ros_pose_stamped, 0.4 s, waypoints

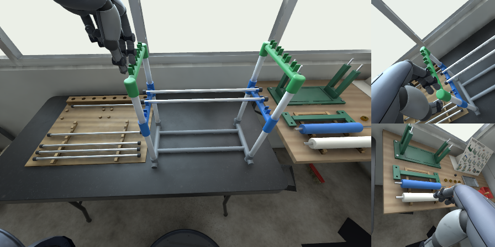R 380 -440 343, 0 0 -100, 88 -48 0, 96, tips 15 -12 123, 21 106 124, 4 106 125, -13 107 122, -28 104 102. L 402 153 464, 0 -1 -100, -99 -12 0, 17, tips 15 -31 124, 24 -63 125, 6 -63 125, -10 -40 66, -22 -39 60. Base. Head 6 49. Camera 128 8 610, 66 6 -75, 10 -100 0
right_pose: {position: {x: 0.3805, y: -0.4397, z: 0.3435}, orientation: {x: -0.861, y: -0.509, z: 0.000, w: 0.002}}
right_gripper: {position: 0.0960}
right_thumb: {thumb_x: 0.0149, thumb_y: -0.0120, thumb_z: 0.1231}
right_index: {index_x: 0.0211, index_y: 0.1056, index_z: 0.1242}
right_middle: {middle_x: 0.0040, middle_y: 0.1063, middle_z: 0.1253}
right_ring: {ring_x: -0.0125, ring_y: 0.1067, ring_z: 0.1216}
right_little: {little_x: -0.0281, little_y: 0.1044, little_z: 0.1022}
left_pose: {position: {x: 0.4023, y: 0.1525, z: 0.4640}, orientation: {x: 0.750, y: -0.662, z: 0.005, w: 0.005}}
left_gripper: {position: 0.0175}
left_thumb: {thumb_x: 0.0146, thumb_y: -0.0306, thumb_z: 0.1244}
left_index: {index_x: 0.0242, index_y: -0.0630, index_z: 0.1255}
left_middle: {middle_x: 0.0059, middle_y: -0.0631, middle_z: 0.1254}
left_ring: {ring_x: -0.0102, ring_y: -0.0402, ring_z: 0.0659}
left_little: {little_x: -0.0217, little_y: -0.0393, little_z: 0.0597}
base: {forward: 0.0000, left: 0.0000, turn_left: 0.000}
head: {pan: 0.098, tilt: 0.851}

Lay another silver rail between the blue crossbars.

right_pose: {position: {x: 0.3806, y: -0.4400, z: 0.3432}, orientation: {x: -0.861, y: -0.509, z: 0.001, w: 0.001}}
left_pose: {position: {x: 0.4285, y: 0.2797, z: 0.4079}, orientation: {x: 0.753, y: -0.658, z: 0.002, w: 0.002}}
left_gripper: {position: 0.0173}
left_thumb: {thumb_x: 0.0146, thumb_y: -0.0304, thumb_z: 0.1244}
left_index: {index_x: 0.0244, index_y: -0.0631, index_z: 0.1255}
left_middle: {middle_x: 0.0059, middle_y: -0.0632, middle_z: 0.1253}
left_little: {little_x: -0.0212, little_y: -0.0394, little_z: 0.0592}
head: {pan: 0.100, tilt: 0.850}
